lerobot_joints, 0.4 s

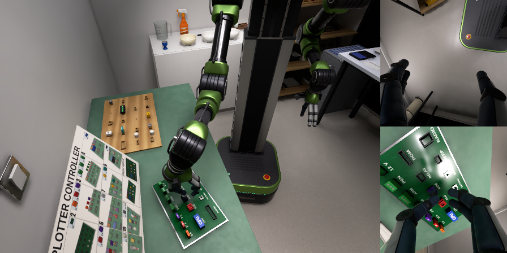R joints 8 40 62 -25 -93 -112, 689 -317 919, -5 24 -97, -18 95 24, 17, tips 0 -17 146, 12 17 147, -12 17 146. L joints 0 -52 138 0 -105 0, 164 221 833, 37 0 -93, -93 0 -37, 126, tips 0 75 145, 12 -74 147, -12 -74 147. Torso joints 644. Base. Camera 1067 -228 1594, -71 -13 -69, -14 99 -4
{"right_j1.pos": 7.7, "right_j2.pos": 39.6, "right_j3.pos": 62.2, "right_j4.pos": -24.7, "right_j5.pos": -92.7, "right_j6.pos": -111.7, "right_grip.pos": 13, "right_thumb_x.pos": 0.0, "right_thumb_y.pos": -17.1, "right_thumb_z.pos": 145.8, "right_index_x.pos": 11.5, "right_index_y.pos": 16.6, "right_index_z.pos": 146.8, "right_middle_x.pos": -11.5, "right_middle_y.pos": 16.6, "right_middle_z.pos": 146.4, "left_j1.pos": 0.2, "left_j2.pos": -52.1, "left_j3.pos": 138.5, "left_j4.pos": -0.1, "left_j5.pos": -104.9, "left_j6.pos": -0.3, "left_grip.pos": 100, "left_thumb_x.pos": 0.0, "left_thumb_y.pos": 75.2, "left_thumb_z.pos": 145.4, "left_index_x.pos": 11.5, "left_index_y.pos": -74.1, "left_index_z.pos": 146.5, "left_middle_x.pos": -11.5, "left_middle_y.pos": -74.1, "left_middle_z.pos": 146.5, "t1.pos": 643.7, "forward.pos": 0.0, "left.pos": 0.0, "turn_left.pos": 0.0}

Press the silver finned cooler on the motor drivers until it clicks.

{"right_j1.pos": 7.8, "right_j2.pos": 39.2, "right_j3.pos": 62.0, "right_j4.pos": -24.6, "right_j5.pos": -92.2, "right_j6.pos": -111.5, "right_grip.pos": 13, "right_thumb_x.pos": 0.0, "right_thumb_y.pos": -17.0, "right_thumb_z.pos": 145.8, "right_index_x.pos": 11.5, "right_index_y.pos": 16.7, "right_index_z.pos": 146.8, "right_middle_x.pos": -11.5, "right_middle_y.pos": 16.7, "right_middle_z.pos": 146.3, "left_j1.pos": 0.1, "left_j2.pos": -52.1, "left_j3.pos": 138.5, "left_j4.pos": -0.1, "left_j5.pos": -104.9, "left_j6.pos": -0.2, "left_grip.pos": 100, "left_thumb_x.pos": 0.0, "left_thumb_y.pos": 75.2, "left_thumb_z.pos": 145.4, "left_index_x.pos": 11.5, "left_index_y.pos": -74.1, "left_index_z.pos": 146.5, "left_middle_x.pos": -11.5, "left_middle_y.pos": -74.1, "left_middle_z.pos": 146.5, "t1.pos": 643.7, "forward.pos": 0.0, "left.pos": 0.0, "turn_left.pos": 0.0}
